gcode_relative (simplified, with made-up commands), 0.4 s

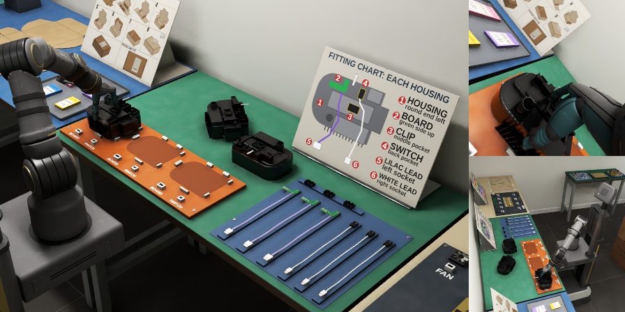R 425 314 72, 1 -1 -100, 99 11 1, 50, tips 14 -4 105, 13 80 105, 5 38 53. Base. Camera -543 -1246 1079, 58 61 -55, 72 -69 -1

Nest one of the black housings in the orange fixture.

G91 G1 X-0.7 Y-0.5 Z-3.8 A0.0 B0.0 C0.0 S35.2
